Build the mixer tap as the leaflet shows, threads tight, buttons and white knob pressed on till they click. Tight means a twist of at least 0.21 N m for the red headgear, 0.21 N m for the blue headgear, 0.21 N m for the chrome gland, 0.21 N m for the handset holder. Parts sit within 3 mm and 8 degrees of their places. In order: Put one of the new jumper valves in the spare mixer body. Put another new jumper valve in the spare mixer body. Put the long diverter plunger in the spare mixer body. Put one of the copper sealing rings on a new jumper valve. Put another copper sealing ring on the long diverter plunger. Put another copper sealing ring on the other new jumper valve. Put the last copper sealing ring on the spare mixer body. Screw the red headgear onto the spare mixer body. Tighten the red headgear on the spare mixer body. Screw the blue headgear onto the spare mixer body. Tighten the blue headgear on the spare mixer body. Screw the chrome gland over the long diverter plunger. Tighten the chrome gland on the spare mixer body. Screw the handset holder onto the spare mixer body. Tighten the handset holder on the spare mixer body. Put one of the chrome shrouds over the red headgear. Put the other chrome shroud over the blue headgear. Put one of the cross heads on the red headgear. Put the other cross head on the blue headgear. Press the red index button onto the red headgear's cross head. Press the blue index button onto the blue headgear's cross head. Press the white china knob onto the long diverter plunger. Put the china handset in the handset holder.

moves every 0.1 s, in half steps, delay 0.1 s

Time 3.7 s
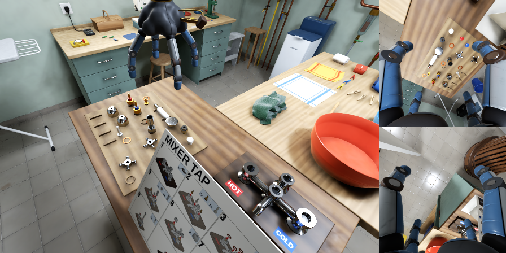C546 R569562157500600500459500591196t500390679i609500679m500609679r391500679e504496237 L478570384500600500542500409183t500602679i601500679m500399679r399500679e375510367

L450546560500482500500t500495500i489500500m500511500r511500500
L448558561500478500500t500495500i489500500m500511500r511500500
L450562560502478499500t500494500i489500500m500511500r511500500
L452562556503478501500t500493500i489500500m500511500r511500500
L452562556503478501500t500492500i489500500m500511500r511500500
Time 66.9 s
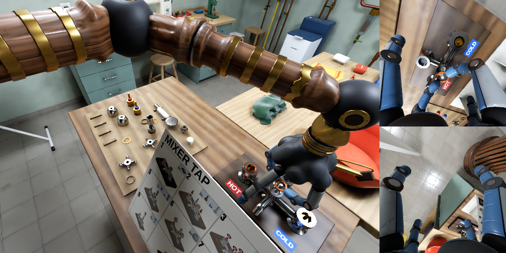C546 R569562157500600500459500591196t500390679i609500679m500609679r391500679e504497237 L562615305500600500533500405027t500523663i621500675m500477663r379500674e465529343

L497526499
L499518498
L499512498
Lm499506496
L497500499
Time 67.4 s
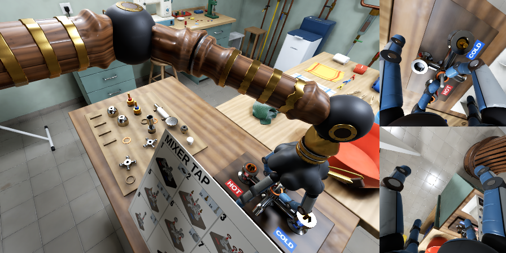C546 R569562157500600500459500591196t500390679i609500679m500609679r391500679e503497237 L562621305500600500533500406027t500523663i621500675m500477663r379500674e466533342

hold
hold
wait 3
L496500498
hold
hold
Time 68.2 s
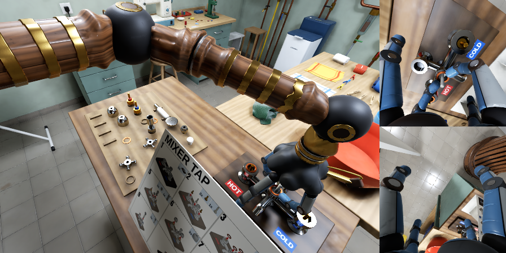C546 R569562157500600500459500591196t500390679i609500679m500609679r391500679e504497237 L562621306500600500533500406027t500523663i621500675m499477663r379500674e465533342

hold
L499500498t500498499m500503498
Lt500500501m500501500
Lt500501500m500499500
Lt500502500m500498500
Lt500503500m500497500
Lt500504500m500496500
Lt500505501m500495501
Lt500505501
hold
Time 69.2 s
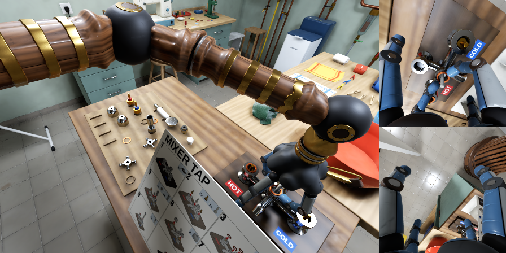C546 R569562157500600500459500591196t500390679i609500679m500609679r391500679e504497237 L562622306500600500533500406034t500527662i621500675m499473663r379500674e465533342

Lt500499500i511500493r489500494
L499490498i516500490m501500500r484500490
L499476498i518500488r484500489
L490464506i514500490r487500490
L472460519500498500500i509500493r490500492
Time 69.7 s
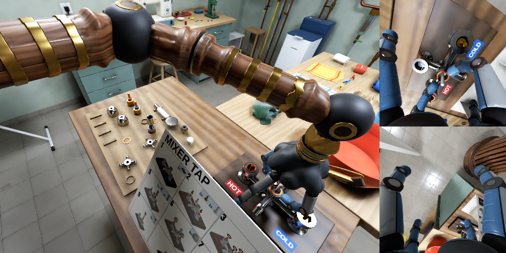C546 R569562157500600500459500591196t500390679i609500679m500609679r391500679e504497237 L562619306500600500533500406037t500528663i636500666m500471663r365500666e465532342

L452468537498496501500i505500495
L434484553498496501500i503500497e438502544
L426496563500494500500
L422506565500492500500r499500499
L422512565499494503500
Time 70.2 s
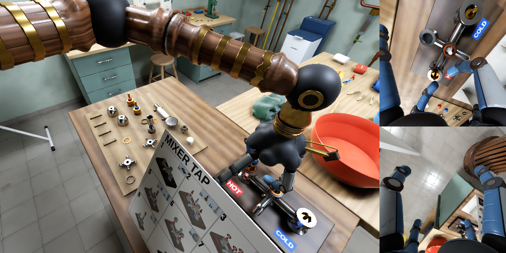C546 R569562157500600500459500591196t500390679i609500679m500609679r391500679e504496237 L548613318501600500536500407037t500528663i645500658m500471663r355500658e450528353

L423510562499494503500
L423510562500494500500
L421512563500494500500
L421512563501494502500
L424512564501492502500
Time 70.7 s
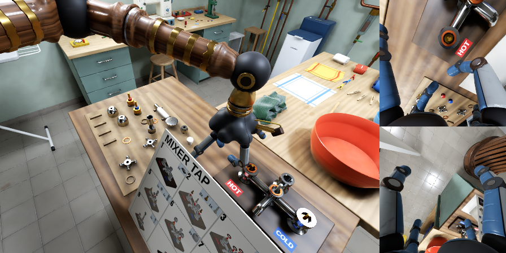C546 R569562157500600500459500591196t500390679i609500679m500609679r391500679e504496237 L526617336501600500542500409037t500528663i646500657m500471663r354500658e426529364

L424512564499492503500
L421514563498494501500e422512514
L421512563500494500500e424514510
L421512563501494502500
L424510564501494502500
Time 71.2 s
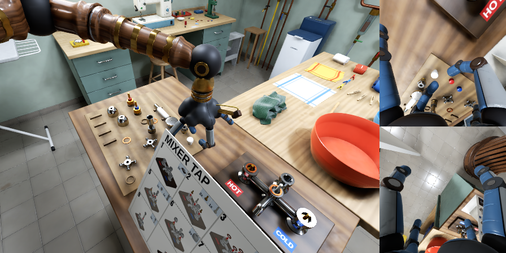C546 R569562157500600500459500591196t500390679i609500679m500609679r391500679e504497237 L505621355500600500547500412037t500528663i646500657m500471663r354500658e402530369

L424512564500494500500
L423512562500492500500
L423514562501492502500
L424512564501494502500
L424512564500494500500
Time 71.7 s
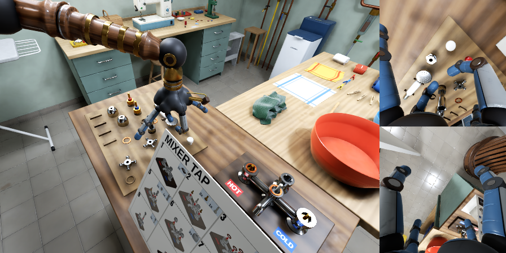C546 R569562157500600500459500591196t500390679i609500679m500609679r391500679e504496237 L483625373500600500553500415037t500528663i646500657m500471663r354500658e381530369

L425514558500494500500e443512490
L433516551501494502500e454516490
L443516545503492501500
L456518535503494501500
L471520522501496502500
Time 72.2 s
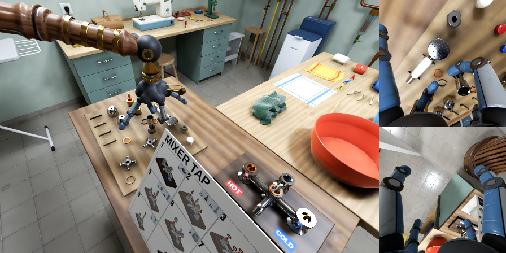C546 R569562157500600500459500591196t500390679i609500679m500609679r391500679e504496237 L464630389500600500558500419037t500528663i646500657m500471663r354500658e365532366

L489520509
L497516499
hold
hold
hold
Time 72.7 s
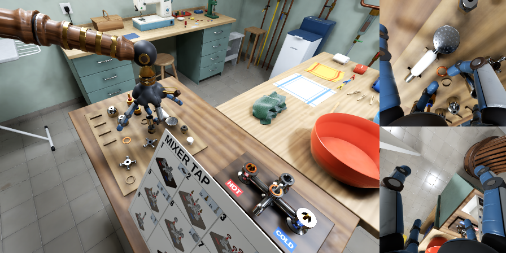C546 R569562157500600500459500591196t500390679i609500679m500609679r391500679e504496237 L460635393499600500560500420037t500528663i646500657m500471663r354500658e364534365

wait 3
L501496497
hold
hold
L499498498
L499500498
L499508498
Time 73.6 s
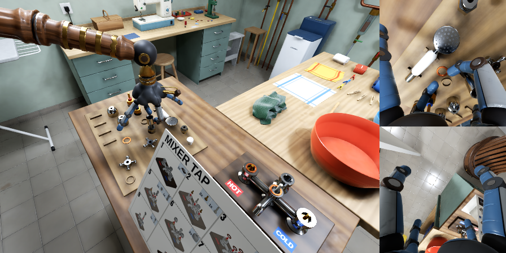C546 R569562157500600500459500591196t500390679i609500679m500609679r391500679e504496237 L460635393499600500560500420037t500528663i646500657m500471663r354500658e364534365

L500516500
L500520500501500497500
L499520498
L499514498
L499508498
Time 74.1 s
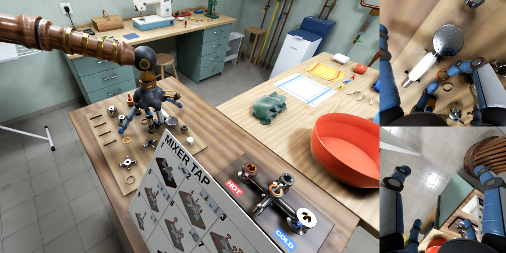C546 R569562157500600500459500591196t500390679i609500679m500609679r391500679e504496237 L460640393500600500560500420037t500528663i646500657m500471663r354500658e364537365

L498504497
L500502496
hold
Lt500501500
hold
Lt500501501
Lt500498501m500502501
Lt500496501m500504501
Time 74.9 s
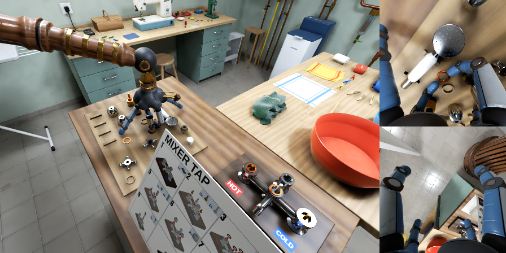C546 R569562157500600500459500591196t500390679i609500679m500609679r391500679e504496237 L461641393500600500560500420036t500528662i646500657m500472662r354500658e365538365

L498500497t500496500m500505500
L498500497t500496500m500505500
Lt500496500m500505500
Lt500501500m500500501
Lt500499499i498500502m500503498r502500502
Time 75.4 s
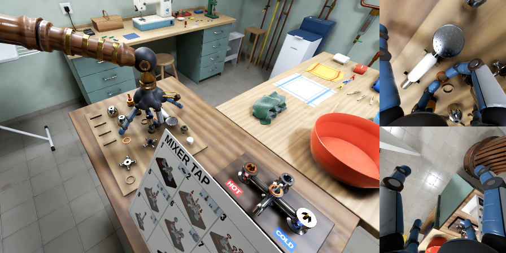C546 R569562157500600500459500591196t500390679i609500679m500609679r391500679e504496237 L461641393501600500560500420026t500523663i646500657m500477663r354500658e365538365

Lt500498497i495500505m500505496r508500506
Lt500497498i492500506m500504497
Li492500506r508500506
Li492500506r508500506
Li492500505
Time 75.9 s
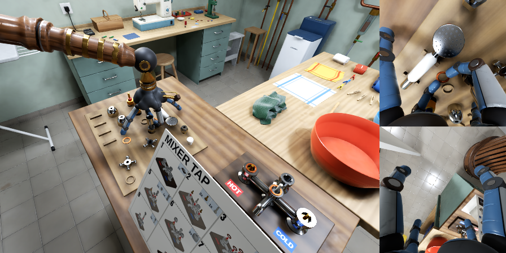C546 R569562157500600500459500591196t500390679i609500679m500609679r391500679e504496237 L461641393500600500560500420027t500523662i637500664m500477662r361500663e365538365

Li492500505r508500506
Li492500505r508500505
L499496498i493500504r508500505
L499492498i494500504r508500505
L501482497i494500503r508500505
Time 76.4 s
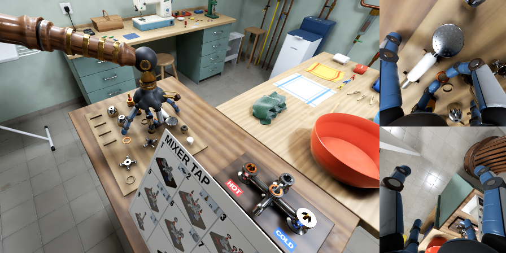C546 R569562157500600500459500591196t500390679i609500679m500609679r391500679e504496237 L460640393500600500560500420027t500523662i626500672m500477662r366500666e365537365

L502470496
L514456485500504500500i498500501r506500504
L530446468500508500500r506500503
L550446452500510500500r506500503
L564452439500512500500
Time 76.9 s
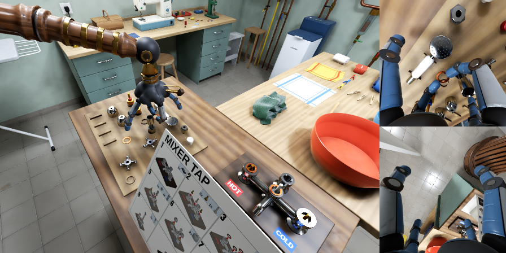C546 R569562157500600500459500591196t500390679i609500679m500609679r391500679e504496237 L465630389500600500556500417027t500523662i621500674m500477662r376500673e366532366

L571456432500510500500
L573462431500510500500e564494511
L573466431500510500500
L572468429500510500500
L574468428500512500500
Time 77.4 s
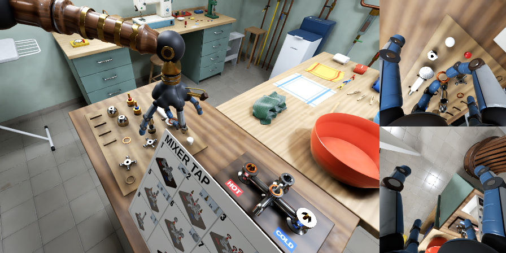C546 R569562157500600500459500591196t500390679i609500679m500609679r391500679e504496237 L484620372500600500549500413027t500523662i621500674m500477662r379500674e381527369

L576468427499512498500
L576468427499510498500
L574472428500510500500
L575474430500510500500
L577476429499510498500
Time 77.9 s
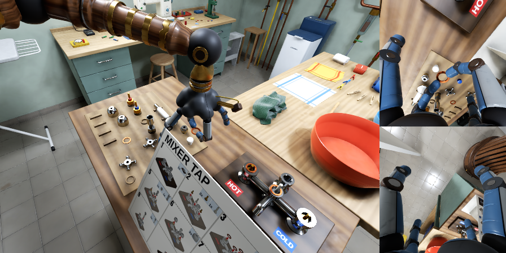C546 R569562157500600500459500591196t500390679i609500679m500609679r391500679e504496237 L507612351500600500538500408027t500523662i621500674m500477662r379500674e403523369

L576480427499510498500
L576482427500510500500e592504478
L577484426500510500500e596510474
L576488425499510498500
L576492425501510497500
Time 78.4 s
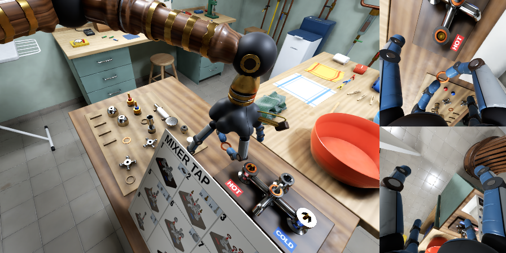C546 R569562157500600500459500591196t500390679i609500679m500609679r391500679e504496237 L529607331500600500529500404027t500523662i621500674m500477662r379500674e428523364

L577492426502512499500
L577492426500512500500
L576496425499510498500
L576498425501510497500
L577498426501510497500
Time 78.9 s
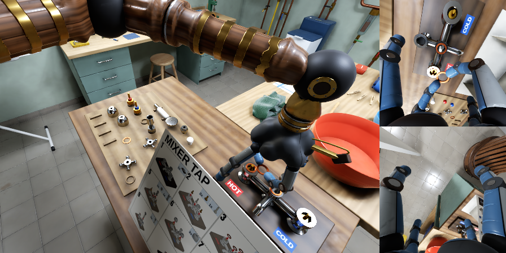C546 R569562157500600500459500591196t500390679i609500679m500609679r391500679e504496237 L551606311499600499519500402027t500523662i621500674m500477662r379500674e453523352

L577502426501510497500
L576506427501510497500
L570512433501510497500
L559520442501510497500
L537534464501510497500
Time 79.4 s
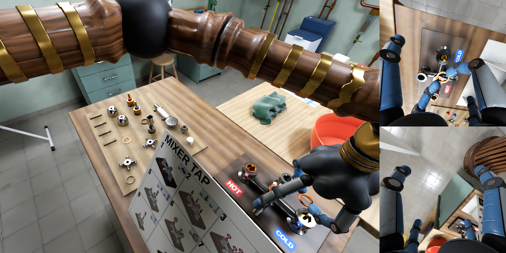C546 R569562157500600500459500591196t500390679i609500679m500609679r391500679e503496237 L572609292499600499509500400027t500523662i621500674m500477662r379500674e475525334

L516542484501510497500
L502538496501506497500
L497528499
L498514501
hold
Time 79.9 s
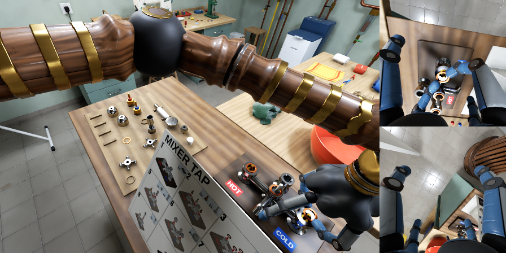C546 R569562157500600500459500591196t500390679i609500679m500609679r391500679e504496237 L576618288500600500504500400027t500523662i621500674m500477662r379500674e480531327

hold
hold
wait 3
L496498500
hold
hold
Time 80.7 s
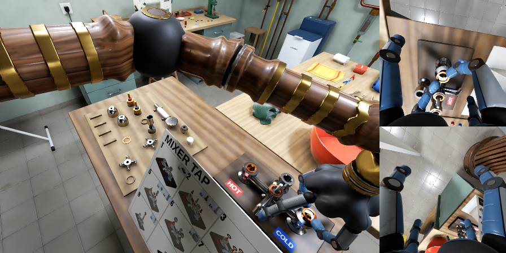C546 R569562157500600500459500591196t500390679i609500679m500609679r391500679e504496237 L576618288500600500504500400027t500523662i621500674m500477662r379500674e480531327

L498498497
hold
L498502497
L497510495501502502500
L499514494
L498512497500500500500
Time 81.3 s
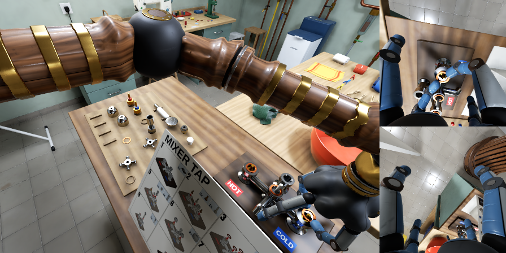C546 R569562157500600500459500591196t500390679i609500679m500609679r391500679e504496237 L576620288500600500503500400027t500523662i621500674m500477662r379500674e480532327

L497506499
hold
hold
hold
Lt500498499m501502499
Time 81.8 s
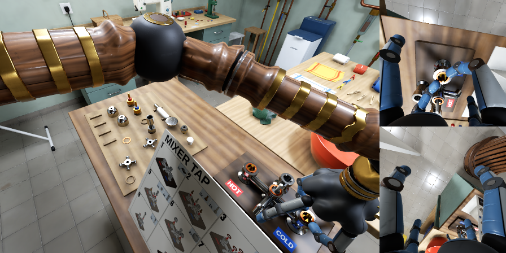C546 R569562157500600500459500591196t500390679i609500679m500609679r391500679e504496237 L576621288500600500503500400027t500523662i621500674m500477662r379500674e480533326

Lt500499500m500501500
Lt500501500m500499500
Lt500502500m500498500
Lt500503500m500497500
Lt500504500i509500495m500496500r491500495
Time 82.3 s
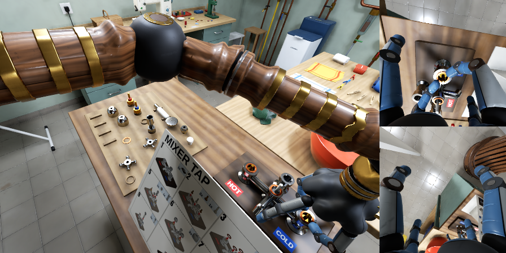C546 R569562157500600500459500591196t500390679i609500679m500609679r391500679e504496237 L576621288500600500503500400028t500524662i621500674m500477662r379500674e480533326

Li512500493r488500494
Lr490500494
L499490498
L499476498i504500497r496500497
L487462505i508500494m500499500r492500494
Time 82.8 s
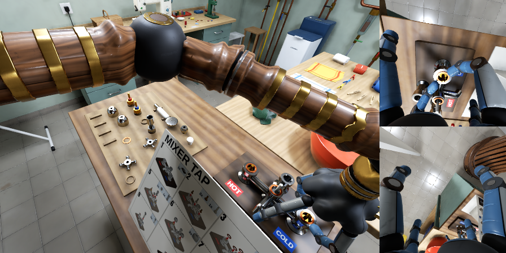C546 R569562157500600500459500591196t500390679i609500679m500609679r391500679e504496237 L576621288500600500503500400036t500528662i632500668m500473662r368500668e480532326

L469456518i510500493r491500494
L448458533500498500500i508500494r492500494e462488546
L428470547i505500496r494500495
L415482557498498501500i502500498
L412486559i505500496r497500498
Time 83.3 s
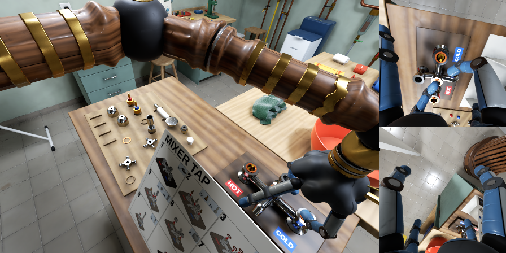C546 R569562157500600500459500591196t500390679i609500679m500609679r391500679e503497237 L566611295501600501504501400037t500528662i642500661m500472662r357500660e471527338

L412494559499498503500
L414498558499496503500i503500497
L414498558
L412498559499498503500
L411496557
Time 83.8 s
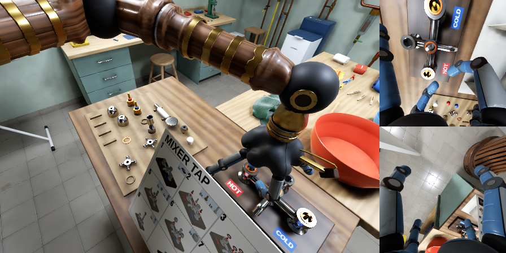C546 R569562157500600500459500591196t500390679i609500679m500609679r391500679e503497237 L542609312501600500506500400037t500528662i646500657m500472662r354500657e447524355

L411498557499498503500
L411500557501496502500e414504532
L412500555
L410502553499498503500
L409506551499498503500
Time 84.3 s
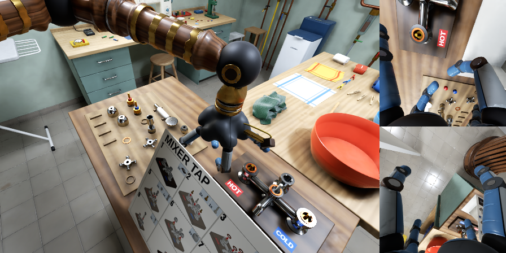C546 R569562157500600500459500591196t500390679i609500679m500609679r391500679e504496237 L517609328501600500508500400037t500528662i646500657m500472662r354500658e420523366

L408508550501496502500
L407512548
L408516545
L408518541498498501500
L407522539498496501500e406514495
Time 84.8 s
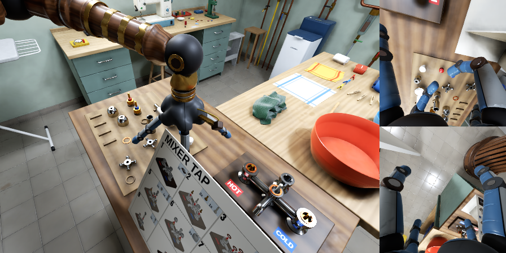C546 R569562157500600500459500591196t500390679i609500679m500609679r391500679e504496237 L491613343501600500510500401037t500528662i646500657m500472662r354500658e392522369

L406524537501496502500e409514491
L406526534
L405528533501498502500
L405528533
L405530533500496500500
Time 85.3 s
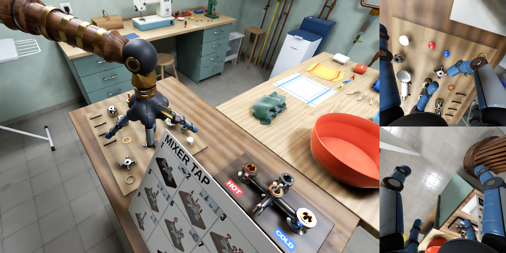C546 R569562157500600500459500591196t500390679i609500679m500609679r391500679e504496237 L468619353500600500513500401037t500528662i646500657m500472662r354500658e364524366

L412530531
L419530527
L430528523501498502500
L446526518501496502500
L465526511e477518488
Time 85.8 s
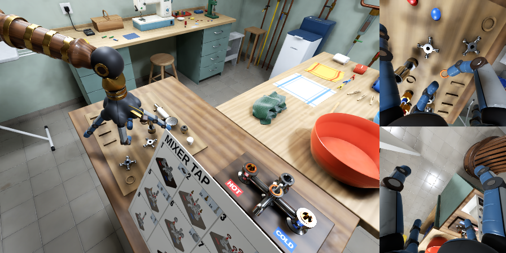C546 R569562157500600500459500591196t500390679i609500679m500609679r391500679e504497237 L442629362501600500515500401037t500528662i646500657m500472662r354500658e342526357

L486524504
L496518498
hold
hold
hold
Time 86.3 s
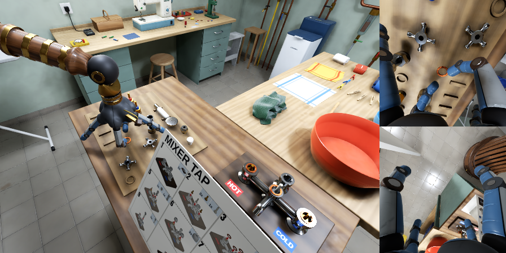C546 R569562157500600500459500591196t500390679i609500679m500609679r391500679e504497237 L437635364500600500516500401037t500528662i646500657m500472662r354500658e339529356

hold
hold
L501498497
hold
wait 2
L499508498
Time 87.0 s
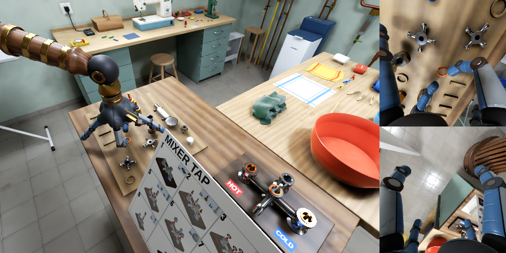C546 R569562157500600500459500591196t500390679i609500679m500609679r391500679e504497237 L437635364500600500516500401037t500528662i646500657m500472662r354500658e339529356

L501516497
L501520497
L499520498
L499514498
L499508498
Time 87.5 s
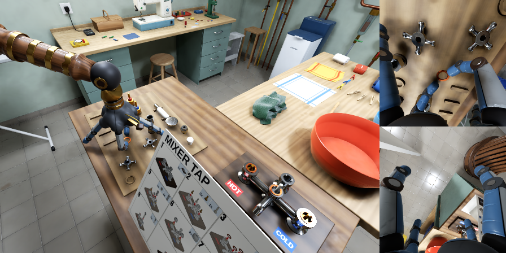C546 R569562157500600500459500591196t500390679i609500679m500609679r391500679e504497237 L438640364500600500516500401037t500528662i646500657m500472662r354500658e340532356

hold
Lm500500501
Lt500500501
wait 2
Lt500501501
Lt500498500m500503500
Lt500495500m500505500
L498502497
Lt500496500m500505500
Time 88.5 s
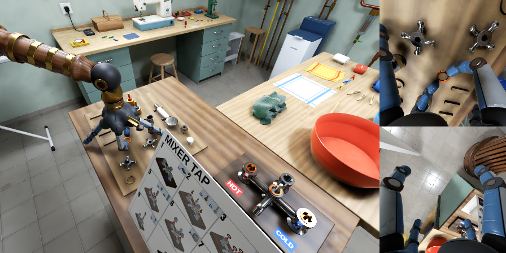C546 R569562157500600500459500591196t500390679i609500679m500609679r391500679e504497237 L438641364500600500516500401032t500526663i646500657m500474663r354500658e341532356

L499500498t500496501m500504501
L499500498t500500499i499500501m500502499
Lt500498497i493500506m500504496r504500504
Lt500498497r508500507
Lt500496498i492500506m500505497r509500507
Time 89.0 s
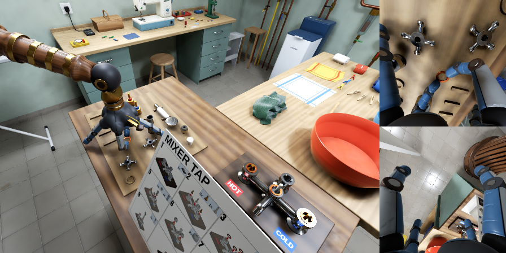C546 R569562157500600500459500591196t500390679i609500679m500609679r391500679e504497237 L438641364500600500516500401027t500523662i645500659m500477662r355500658e341532356

Lt500496499i492500506m500505498r508500506
Li492500506r506500504
Li492500506r508500505
Li492500505r508500505
Li492500505m500506497r508500505
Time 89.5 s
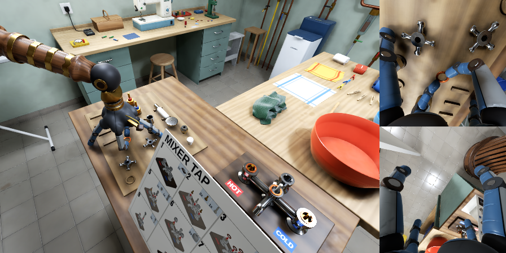C546 R569562157500600500459500591196t500390679i609500679m500609679r391500679e504497237 L438641364501600500516500401026t500523663i637500665m500477663r367500668e340532356

L498498497i492500505r507500504
L498492497
L499482498i492500505
L501472497i492500505r504500502
L517458490498502501500i492500504
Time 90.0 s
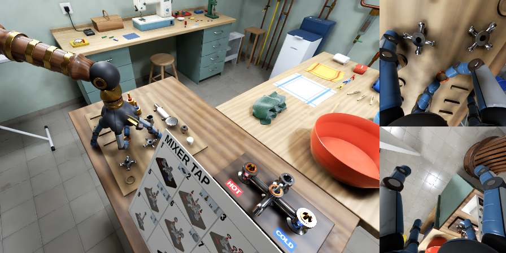C546 R569562157500600500459500591196t500390679i609500679m500609679r391500679e504497237 L438639364501600500516500401026t500523663i629500670m500477663r377500673e340531356

L539446484
L565444476500502500500
L583450467500504500500
L591456465500504500500
L592462464500504500500
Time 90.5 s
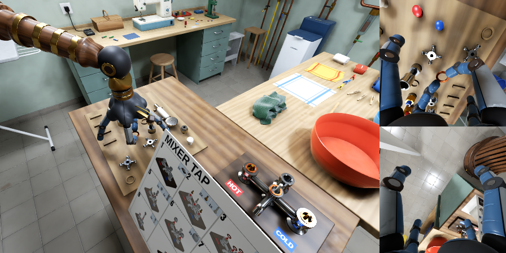C546 R569562157500600500459500591196t500390679i609500679m500609679r391500679e504497237 L451626359500600500514500401026t500523663i622500674m500477663r379500675e351525361

L594464463e595500527
L594464463500502500500e598504524
L594466463500504500500
L594468463
L597470464502504499500
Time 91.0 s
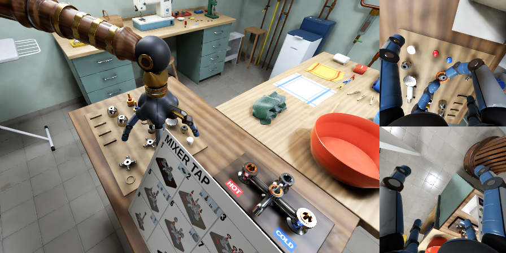C546 R569562157500600500459500591196t500390679i609500679m500609679r391500679e504496237 L478616350499600500511500401026t500523663i621500674m500477663r379500675e378523368

L597472464
L596476462499504498500
L596478462
L596482462501502497500
L599484463502504499500
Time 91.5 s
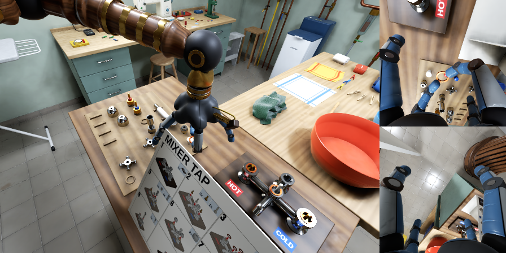C546 R569562157500600500459500591196t500390679i609500679m500609679r391500679e504496237 L506609340499600499508499400026t500523663i621500674m500477663r379500675e407521368

L599486463
L598490461501504497500
L598494461501504497500
L599496463
L599496463501502497500
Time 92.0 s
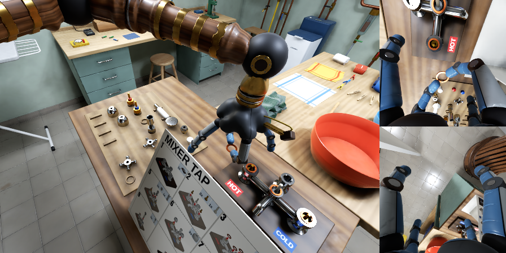C546 R569562157500600500459500591196t500390679i609500679m500609679r391500679e504496237 L534607330499600499504499400026t500523663i621500674m500477663r379500675e435521361

L598498461501504497500
L598502461
L597506464503504498500i499500501m498505497
L589512466502504496500
L577520469501504497500
